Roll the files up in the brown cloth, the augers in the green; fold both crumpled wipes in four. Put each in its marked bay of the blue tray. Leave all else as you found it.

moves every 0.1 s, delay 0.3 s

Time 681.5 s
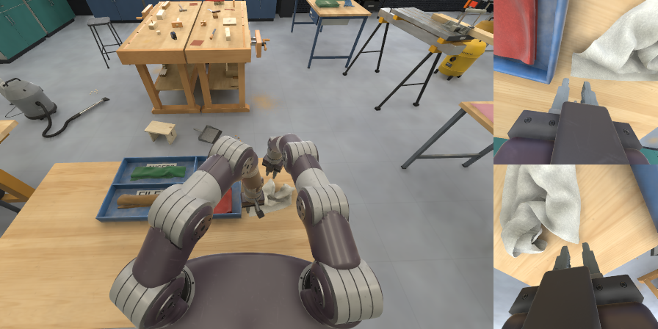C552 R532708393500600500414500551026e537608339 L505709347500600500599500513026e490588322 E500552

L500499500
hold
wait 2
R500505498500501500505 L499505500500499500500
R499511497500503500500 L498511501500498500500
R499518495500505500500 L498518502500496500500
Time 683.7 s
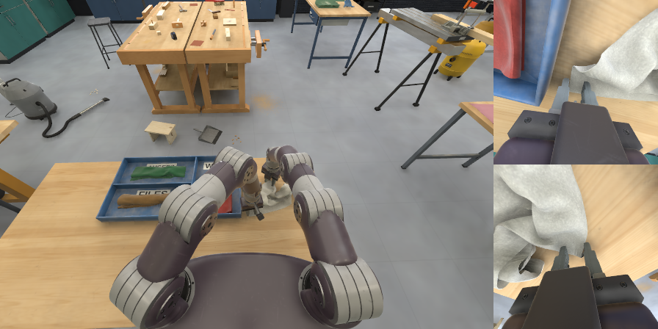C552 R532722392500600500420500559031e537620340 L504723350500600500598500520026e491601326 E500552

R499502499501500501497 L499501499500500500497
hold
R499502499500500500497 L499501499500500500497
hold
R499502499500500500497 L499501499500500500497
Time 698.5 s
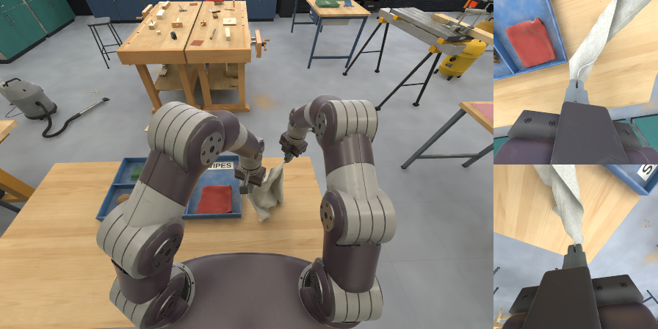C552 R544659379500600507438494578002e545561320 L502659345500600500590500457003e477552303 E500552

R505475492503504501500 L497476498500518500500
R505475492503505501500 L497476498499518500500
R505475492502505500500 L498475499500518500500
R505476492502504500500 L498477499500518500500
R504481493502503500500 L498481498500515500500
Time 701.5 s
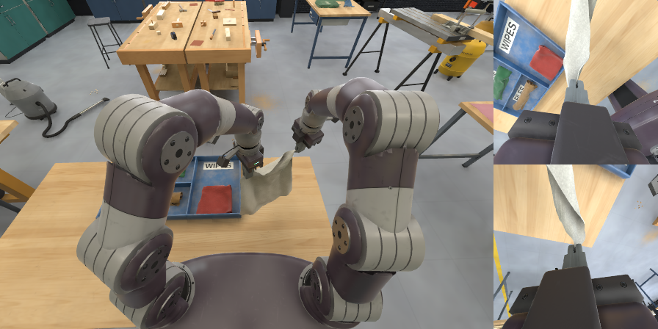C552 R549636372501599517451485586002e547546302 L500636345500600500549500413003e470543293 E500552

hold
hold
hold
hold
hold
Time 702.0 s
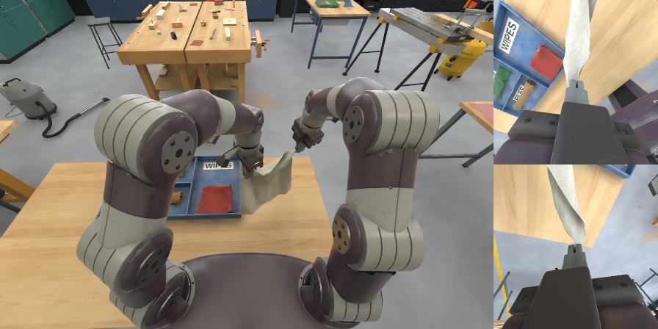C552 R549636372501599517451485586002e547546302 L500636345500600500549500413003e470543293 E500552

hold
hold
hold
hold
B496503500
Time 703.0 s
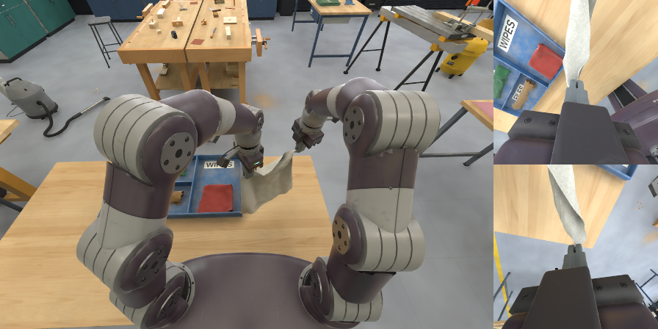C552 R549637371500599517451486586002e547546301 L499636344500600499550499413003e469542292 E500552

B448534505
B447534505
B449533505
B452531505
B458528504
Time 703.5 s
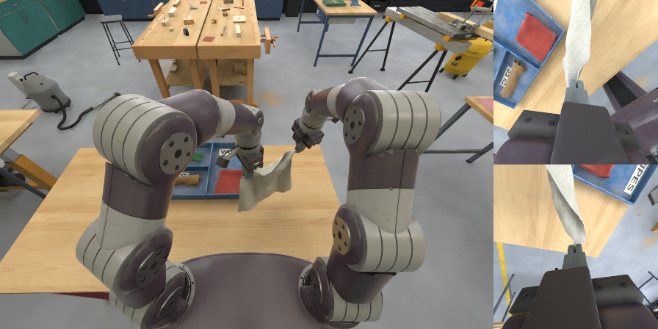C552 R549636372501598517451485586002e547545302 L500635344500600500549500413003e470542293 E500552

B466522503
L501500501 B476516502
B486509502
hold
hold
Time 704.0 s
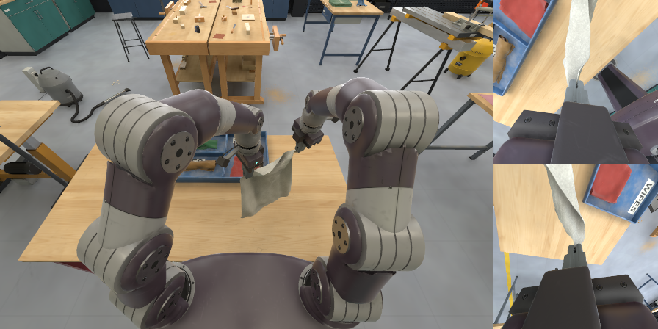C552 R550635373501598518451485586002e549546305 L500635345501600500549500413003e472543296 E500552

hold
hold
hold
hold
hold
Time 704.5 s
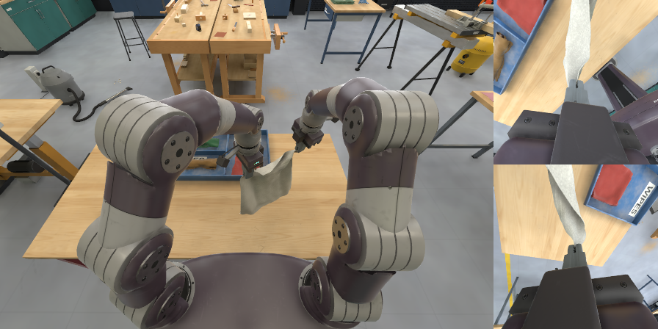C552 R549636372500599517451486586002e547546302 L500636345500600500549500413003e469543292 E500552

hold
hold
hold
hold
hold
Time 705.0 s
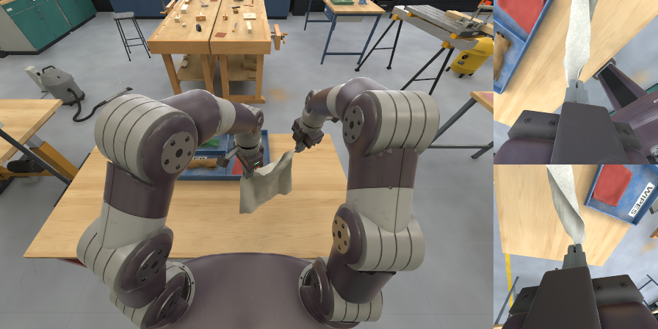C552 R549636373501599517451485586002e547546302 L500636345500600500549500413003e470543293 E500552

hold
hold
hold
hold
R492499500 L492500500
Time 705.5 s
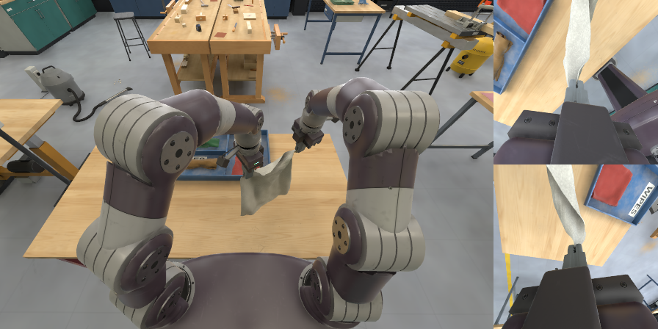C552 R549636373501599517451485586002e547546302 L500636345500600500549500413003e470543293 E500552

R484500501501500501500 L482500501
R474501503502500502500 L472500502
R467501505502500502500 L465501503
R464501506502500502500 L461502504
R465501506502500502500 L461502504
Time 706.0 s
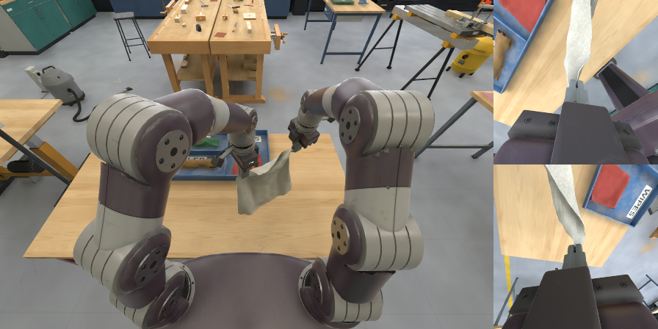C552 R546636373500598517451485586002e546546303 L496636345501600500549500413003e468542293 E500552

R466501506502499503500 L462502504
R466501505 L463501504
R466501505502500503500 L463501504
R466501505 L464502504
R472501504502500502500 L470502503501501501500
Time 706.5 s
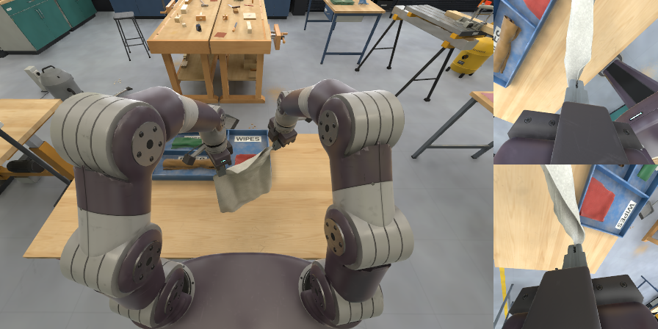C552 R529637377497598521451481585002e540548305 L477637348501600500549499413003e461541292 E500552

R481500503 L479501502
R491500501 L489499500
L497499499
hold
R502499498500500501500
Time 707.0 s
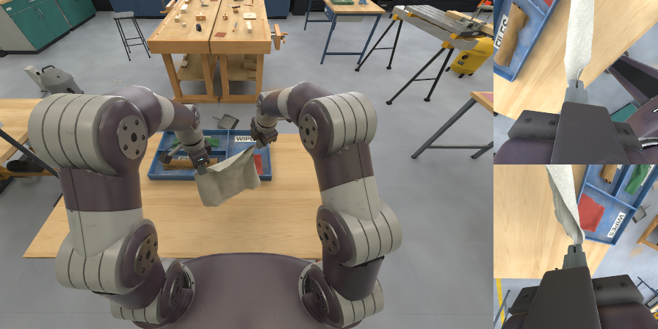C552 R513638380494597523452477585002e534551307 L460638350501600500549500413003e455541293 E500552

R501499499
hold
R500499499
hold
hold
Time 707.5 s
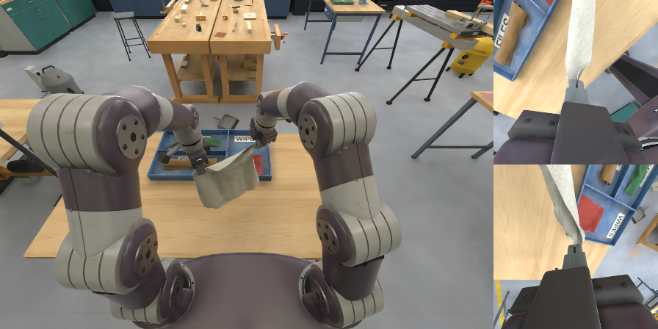C552 R513638380493597523452477585002e533551308 L459638350500600500549500413003e455541293 E500552

hold
hold
hold
hold
hold
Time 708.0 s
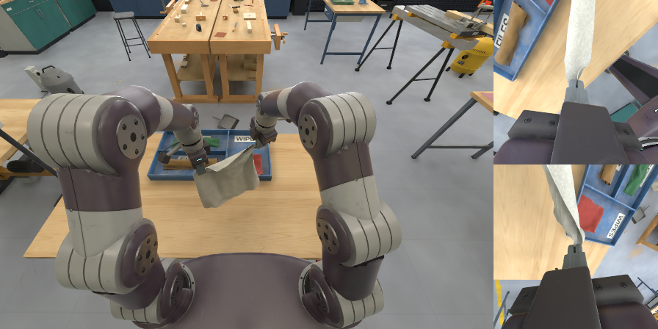C552 R513638380493597523452477585002e533551308 L459638350500600500549500413003e455541293 E500552

hold
hold
hold
hold
hold
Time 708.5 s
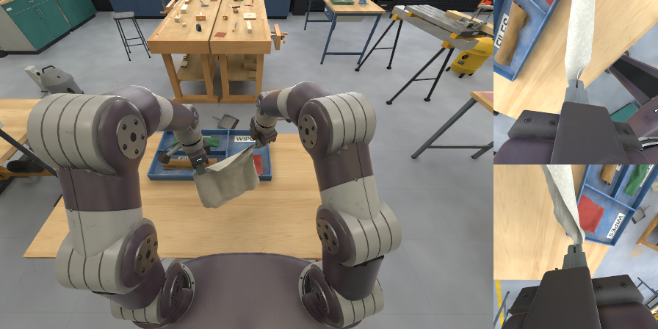C552 R513638380493597523452477585002e533551308 L459638350500600500549500413003e455541293 E500552

hold
hold
hold
hold
hold
hold
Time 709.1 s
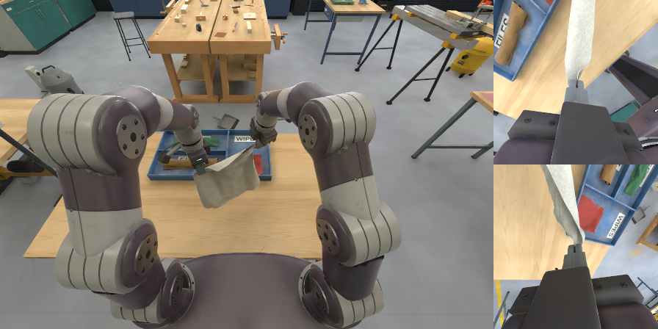C552 R513638380493597523452477585002e533551308 L459638350500600500549500413003e455541293 E500552

hold
hold
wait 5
R501505497 L501505497
R503512496499500499500 L502512495
R505519494498500499500 L503519493
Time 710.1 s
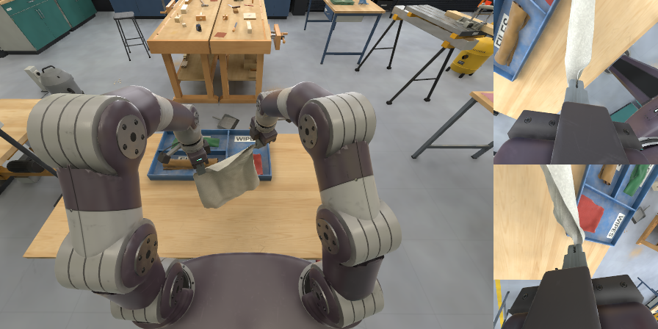C552 R513638380493597523452477585002e533551308 L459638350500600500549500413003e455541293 E500552

R506524492497500499500 L503524491
R507525489497500499500 L505525488
R509524486497500499500 L507524485500500500500
R511521482497500499500 L509521481
R512520479497500499500 L511519479
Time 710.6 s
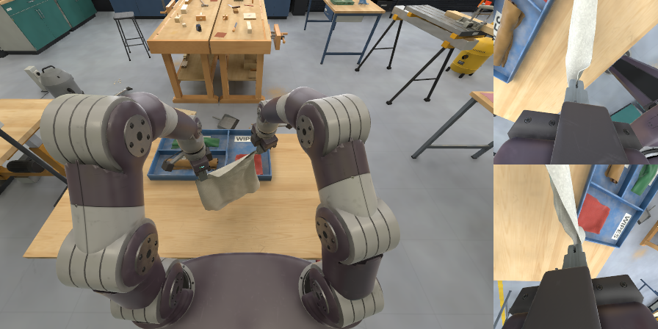C552 R514646378495598520452480585002e533553310 L460646348500600500549500413003e456543296 E500552

R512519478496500499500 L511519478
R513520478496500499500 L511519477500500500500
R513520479496500498500 L511519478
R512519479497500498500 L512519478
R512519478497500499500 L511519478
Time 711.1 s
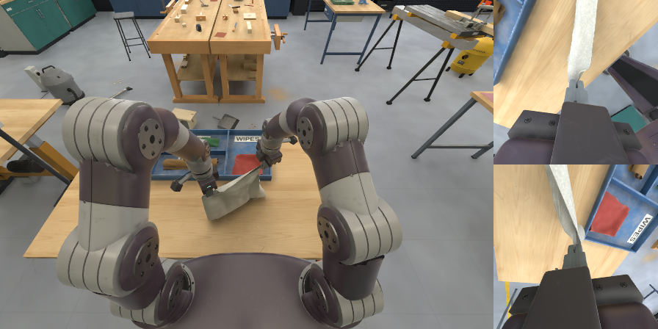C552 R520659369496599514451486586002e534555311 L465659338500600500549500413003e458545297 E500552

R512518479497500499500 L511519478500500500500
R512518480497500499500 L510518479
R511517481498500499500 L510517481
R510517481498501499500 L510516481
R510516481498501500500 L510516481
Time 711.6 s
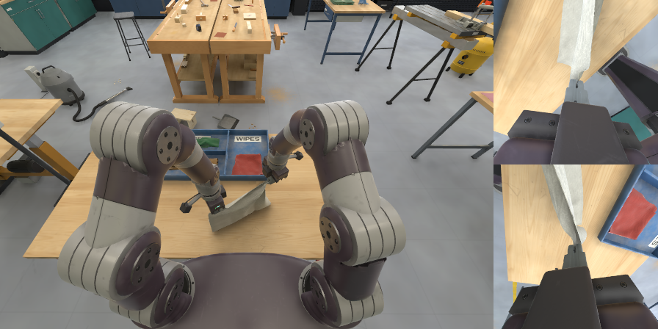C552 R526670358498600507451493587002e536557312 L471670327500600500549500413003e464549299 E500552

R511516481498500500500 L509517481
R511517481498500499500 L510517481
R510517481498500499500 L510517481
R509516482498500499500 L509516482
R508512485 L507512485
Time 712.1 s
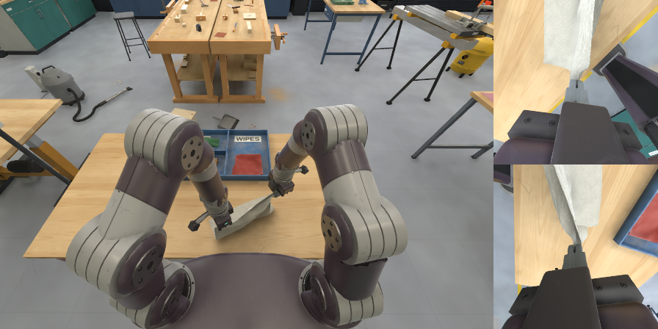C552 R532679348499600503451496587002e537560314 L477679317500600500549500413003e470554302 E500552

R506509489499500500500 L506508489500500500500
R503504494 L503504494
hold
hold
hold
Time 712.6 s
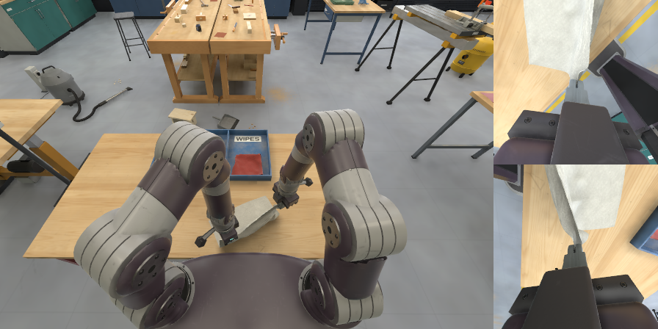C552 R536687340500600500451500587002e539564317 L481687309500600500549500413003e478561302 E500552

hold
hold
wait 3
R500502498500502499500 L499503501500498500500
R501506497500505499500 L497506503500496500500
R499511499500508500500 L494510506500494500500e494511505
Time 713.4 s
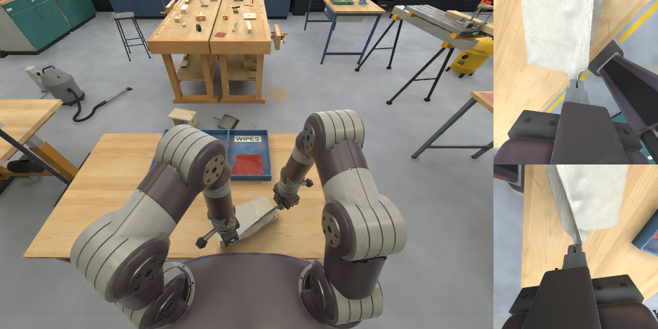C552 R536688339500600500451500587002e539565317 L481688308500600500549500413003e477561301 E500552

R497514502500511500500e498512511 L492514510500491500500e493515509
R494516508500512500500 L489517514500489500500
R491517515501513500500 L488518518500488500500
R490519517500513500500 L488519518500487500500
R490518517500513500500 L488519517501487500500
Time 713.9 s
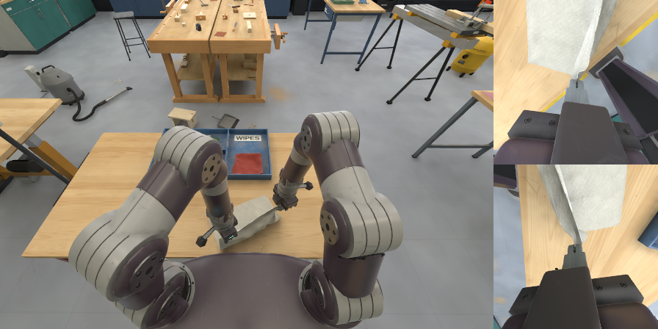C552 R536691339500600500461501592002e538567320 L479690312500600500557500418003e475564304 E500552

R491517516501514500500 L488519516501487500500
R491517516501514501500 L488518516501487500500
R491517516501514501500 L489518516501486500500
R491518516501515500500 L489519515500486500500
R492517515501514500500 L490518514500486500500
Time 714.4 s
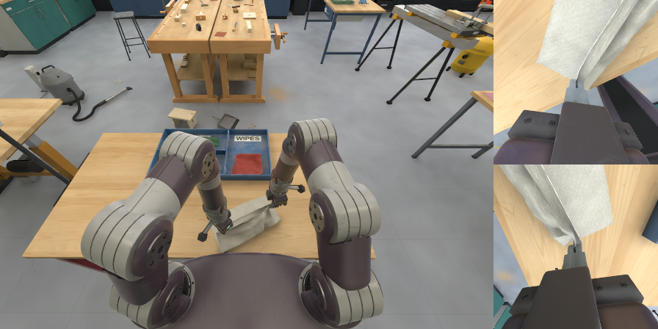C552 R532701347501600499483501598002e535578327 L474700321500600499573500432003e470575312 E500552

R492516514501513500500 L491517513500487501500
R494515512501511500500 L492515511500489501500
R495513510500508500500 L493514509501491500500
R496509507501506500500 L495511506501494500500
R497506504501504500500 L497507503500496500500
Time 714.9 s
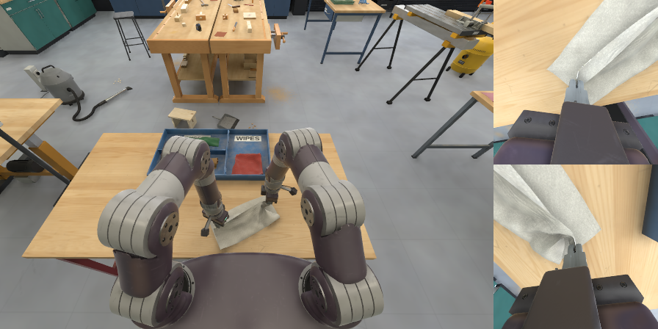C552 R527711357500600500512500599002e532590332 L468711331500600499589500455002e466585322 E500552

R499503501 L498503501
R500500500500501500500
hold
hold
R503498492500501500500 L506498490500499500500
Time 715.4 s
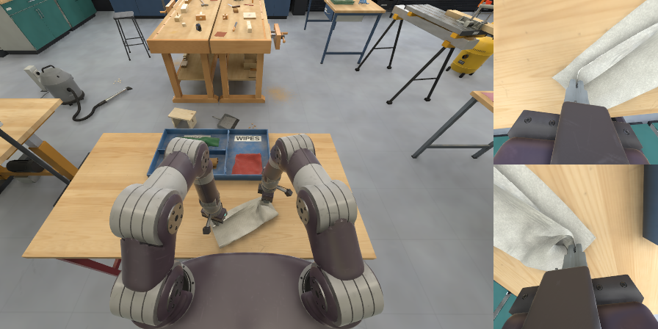C552 R525717361500600500521500598002e530596333 L466717335500600500593500464003e464590325 E500552

R505497484500502500500 L512497483500498500500
R506497481501502500500 L514497480501497500500
R506497482500502500500 L514497482500497500500
R504498489 L509498489
R501499496
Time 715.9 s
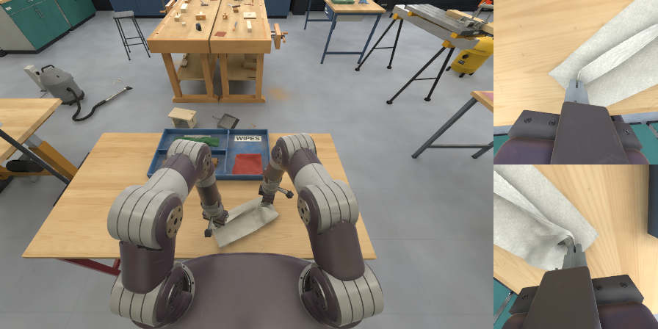C552 R525716358500600500523500597002e531594332 L467716332500600500594500465002e467590322 E500552

hold
hold
hold
R500498499500500500536 L500498499501500500536
R500496499 L500496499
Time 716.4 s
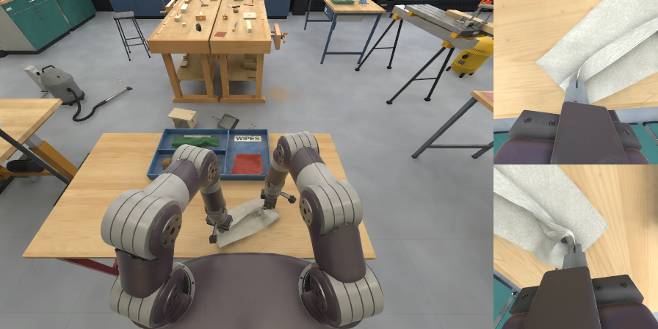C552 R527716353500600500525500597002e531592332 L472716327500600500595500468002e470589318 E500552

R500492500500501500500 L499491500
R500487502 L497487501500499500500
R499484505501502500500 L493484503
R497484510 L489485508500498500500
R493494520500502500500 L482495516500497500500
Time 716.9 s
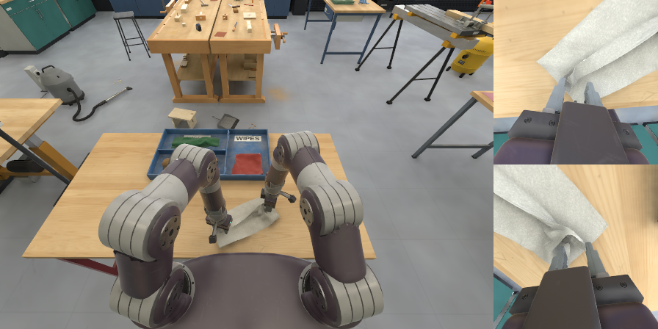C552 R527714353500600500526500597038e531591332 L472714327500600500595500468038e469587317 E500552

R490504528500503500500 L477505522
R491508525 L479508522500498500500
R494505518500501500500 L484506515
R497502508 L492503506
L498500500
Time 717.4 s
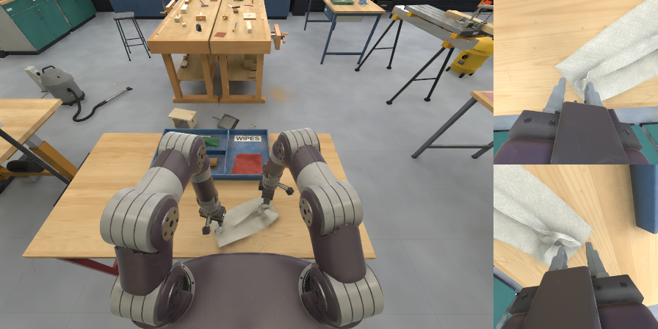C552 R524710362500600500529500596038e531590333 L464710334500600500596500471038e463583324 E500552

hold
hold
hold
hold
R500499500
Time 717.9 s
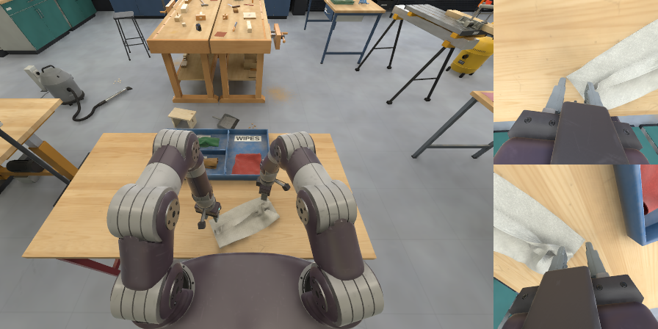C552 R523712366500600500530500595038e530594333 L460712338500600500596500472038e459585327 E500552

L501500499
hold
hold
L500499500
hold
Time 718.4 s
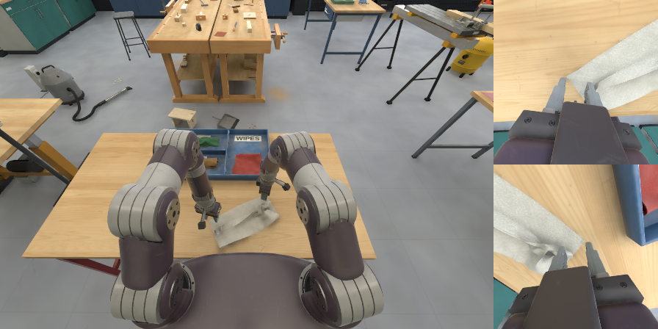C552 R523712367500600500530500595038e530594333 L460712338500600500596500473038e459585328 E500552

R500502500500502500494 L500502499500500500494
R500506501499505500500 L499506499
R499512502499508500500 L498512500
R498518504499512501500 L496518500
R499519503499511501500 L496519499
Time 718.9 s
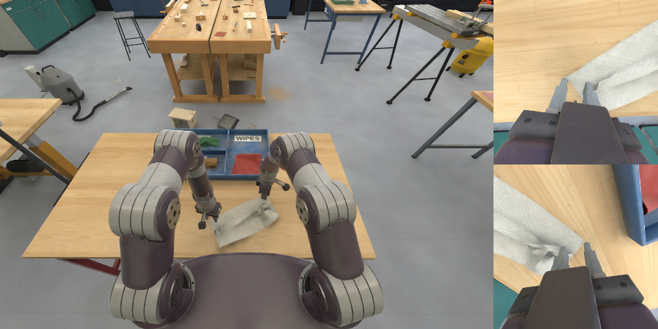C552 R523713367500600500532500595032e530594334 L460713338500600500596500473032e459586328 E500552

R500514501500506500500 L498514500
R500508499 L500508499
R500505499 L501505499
R500503499 L501503499
hold
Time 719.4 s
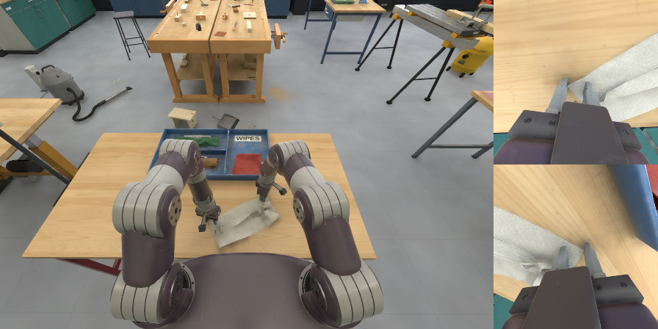C552 R522721368499600498546502589032e530603335 L458721339500600500596500473032e458594328 E500552

hold
R500503499500500500497 L500502499500500500497
hold
L500503499500500500497
R500503499500500500497
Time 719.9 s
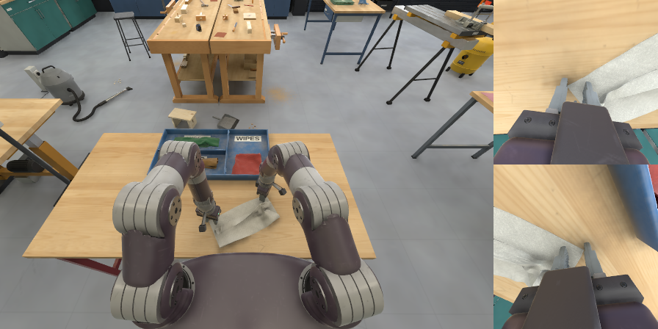C552 R522721369499600498546502589032e530604336 L458722340500600500596500472032e458595329 E500552

L500503499500500501497
R500503500501500500497
L500503499499500500497
R501503499500500500497
L499503499500499500497
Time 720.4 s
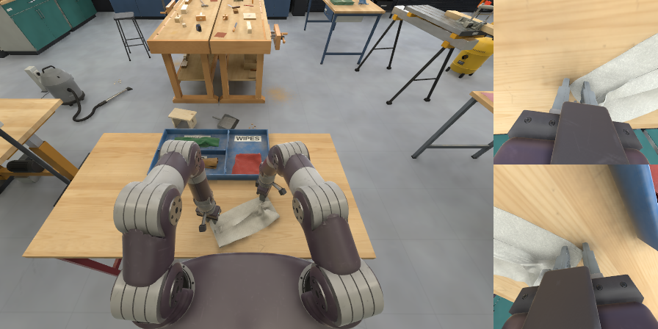C552 R522721369499600498546503589024e530605337 L458722340500600500596500472025e458595330 E500552

R501503499501500499497
L500503498500500501497
hold
R501503499500500500500
L500503498500500500500
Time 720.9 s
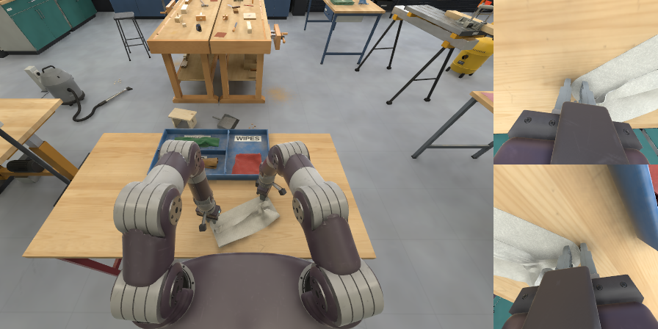C552 R522721369499600498547502588019e530604337 L458722340500600500596500473018e458595330 E500552

hold
hold
hold
R500503499500500500497 L500502498500500500497
R500503498 L501502498
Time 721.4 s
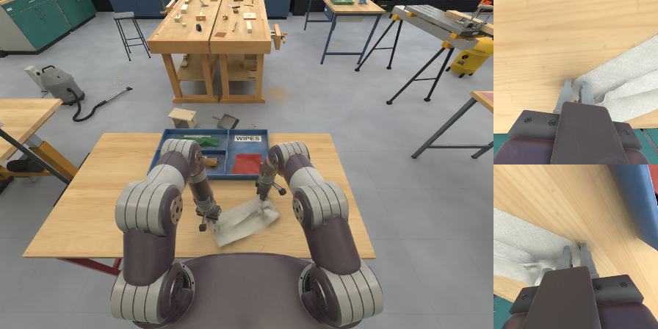C552 R522721369499600498547502588019e530604337 L459722340500600500596500473018e458595331 E500552

R500503498501499500497 L502503497500500500497
R500503497 L502502497
R500503497500500499497 L502502497500500500497
R499503497
R500503498500500500497 L501502498500500500497
hold
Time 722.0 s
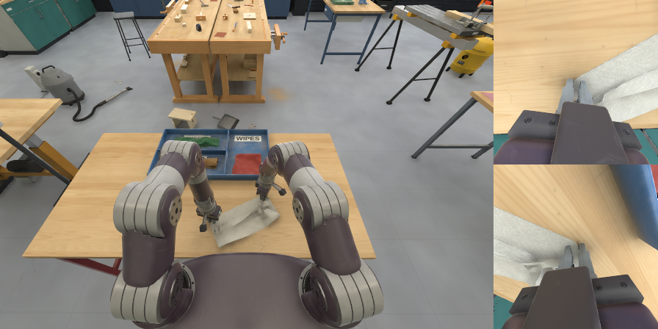C552 R522721369499600498546502589014e530604336 L459722340500600500596500473013e459595329 E500552

R501503498501500500497 L500502498499500501497
hold
R501503499
L500503498500500500500
hold
